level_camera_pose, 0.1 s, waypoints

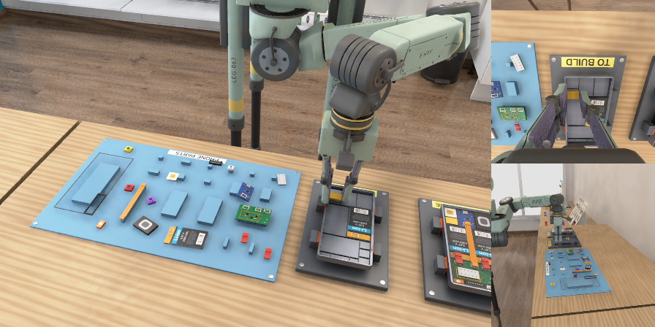R 162 518 523, 0 100 0, 97 0 -25, 21. Camera 1433, 0 66 75, 100 0 0
R541630381500600500597500475021

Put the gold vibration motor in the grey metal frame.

R541630381500600499597500475026
